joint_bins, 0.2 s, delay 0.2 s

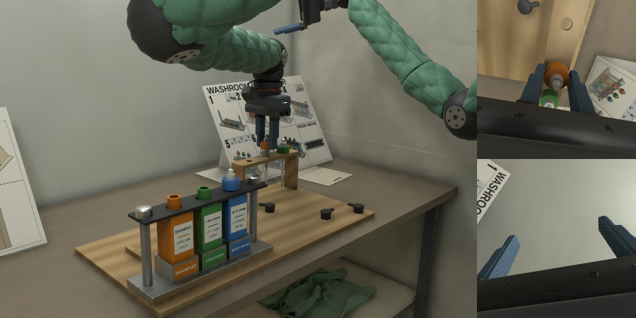R joints 33 11 11 93 66 -80 19, 937 -291 466, 60 76 -25, -18 44 88, 110. L joints 65 14 -87 81 66 -82 -25, 787 -103 153, 0 0 -100, 100 -5 0, 32. Torso joints 944. Base. Camera 7 753 444, 69 -67 -28, -70 -72 0

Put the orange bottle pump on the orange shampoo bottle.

128 128 128 128 128 128 128 255 132 133 134 139 131 119 144 0 128 128 128 128
